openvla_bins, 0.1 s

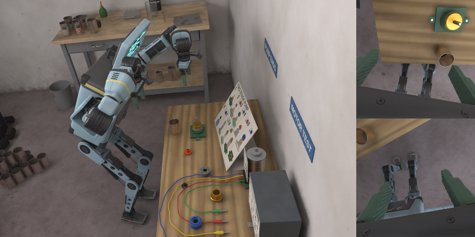R -189 -84 1618, 12 78 61, -25 62 -74, 77. L 50 -230 1859, 12 78 61, -22 62 -75, 110. Base. Camera 1256, -12 -78 -61

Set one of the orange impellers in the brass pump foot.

144 133 130 127 124 125 93 143 126 131 127 118 121 255 128 128 128
